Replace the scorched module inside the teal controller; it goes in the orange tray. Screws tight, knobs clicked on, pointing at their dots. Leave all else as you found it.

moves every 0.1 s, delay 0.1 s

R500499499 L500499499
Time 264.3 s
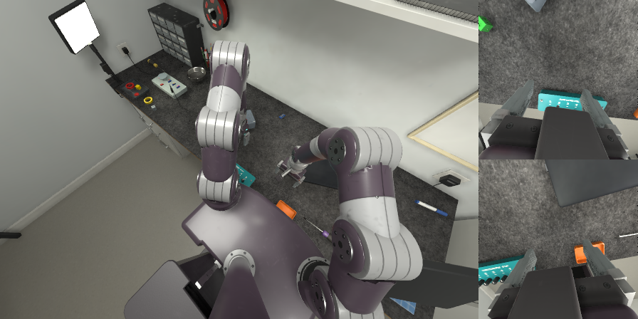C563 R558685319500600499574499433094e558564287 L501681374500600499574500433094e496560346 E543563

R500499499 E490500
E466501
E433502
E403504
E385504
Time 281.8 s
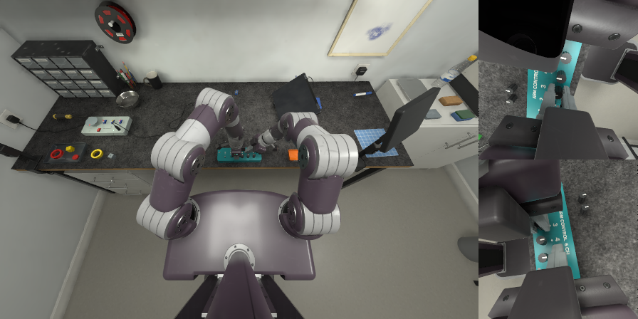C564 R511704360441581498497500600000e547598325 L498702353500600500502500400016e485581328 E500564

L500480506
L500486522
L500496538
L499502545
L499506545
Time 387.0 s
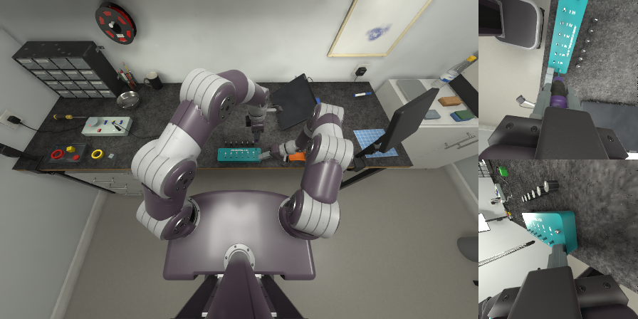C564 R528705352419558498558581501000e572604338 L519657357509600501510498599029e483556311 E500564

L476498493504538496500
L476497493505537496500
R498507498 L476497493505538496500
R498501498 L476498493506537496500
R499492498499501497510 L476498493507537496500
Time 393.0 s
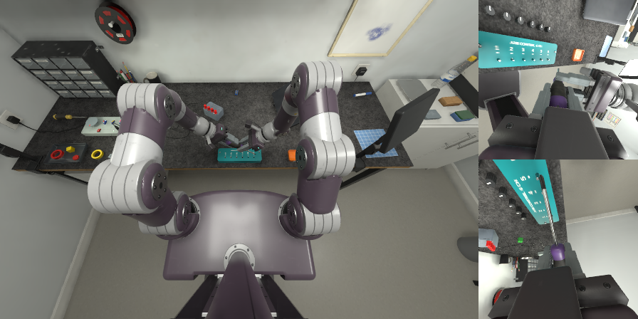C564 R500670348430571500501500400027e543563327 L497662349571571500571429500055e455563310 E500564

hold
L493492499
L481480498
R500499499 L473472498
Re500500499 L471471499e485476497
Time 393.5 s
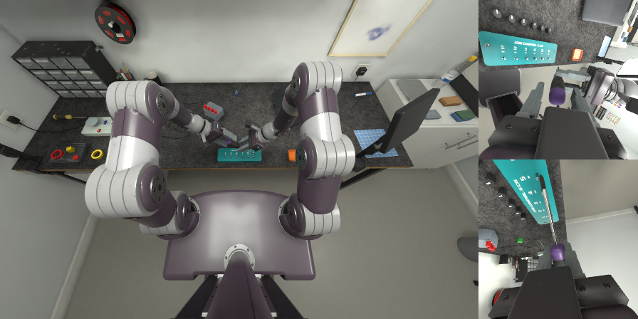C564 R500670348430571500501500400027e543563327 L489655349571571501571429501055e451558307 E500564

R509502504500500497500 L477477498
R528510514500500491500 L489489499
R543515521500500486500
R548517523500501483500
R547516523500501483500 L503503499503504502505
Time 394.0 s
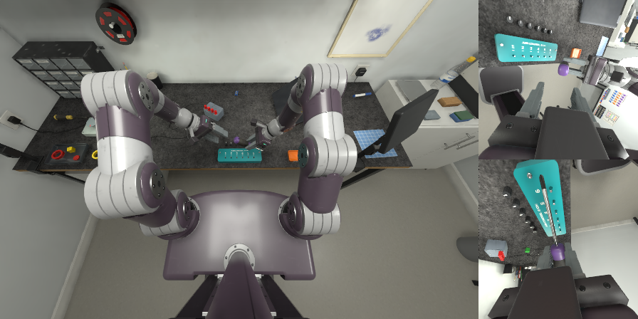C564 R516677356444583499501500400027e549565330 L483650349571571501571429501055e448554306 E500564

R547515523501500483500 L507512501510511507500
R547516523501500483500 L510518503515517512505
R547516523500500483500 L511519504516520513500
R547515523500500482500 L511519504515520513505
R547514523501501482500 L510520504514521513500
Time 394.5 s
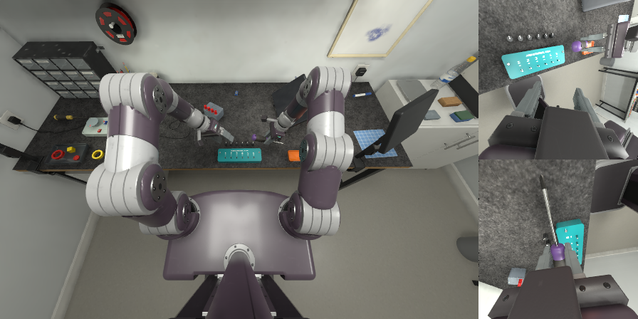C564 R542687370472596499501499400027e555571334 L489659351555583500577449461070e455557308 E500564

R545516522501500484500 L510519503513522513505
R542519520500500485500 L510519503512522513500
R532524515500500488500 L510519504511522513505
R517530508501500493500 L510519504510523513500
R505531502 L510519503508523513504
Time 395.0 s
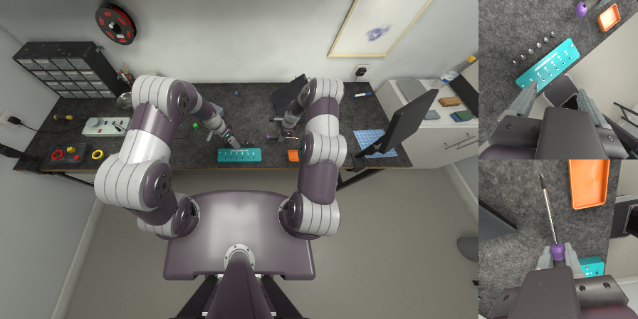C564 R560700379493600499501499400027e559585340 L494671353533594500559479422080e465561312 E500564

R499527499 L510518503507524512500
R498522499 L510518503506524512505
R498520499500500499500 L510519504505524513500
R498517499 L510521504504524512505
R499512499 L509525503503523511500
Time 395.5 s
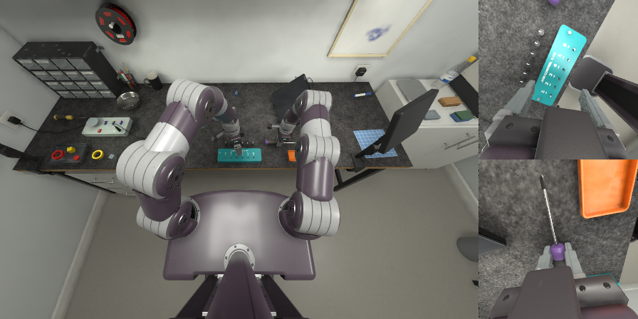C564 R560713379495600499501499400027e559596342 L500682356509600499519498402094e477570318 E500564

R499506499501500500524 L506529502502518509500
L503530500501509505500
R500490499 L500523499
R501472499e500494499 L499511499500500500500e506504511
R501467499
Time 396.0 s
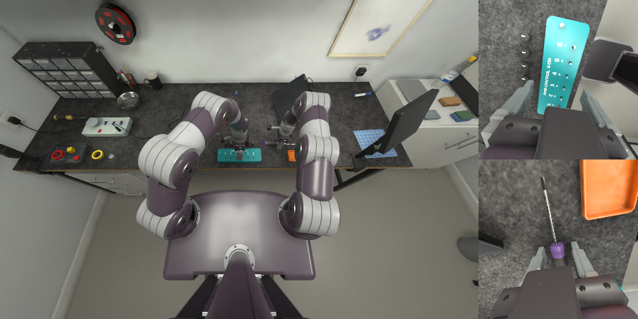C564 R560709379495600500501500400051e559593341 L502695357500600500501500400094e484579323 E500564

R500480497
hold
L499500499
hold
hold
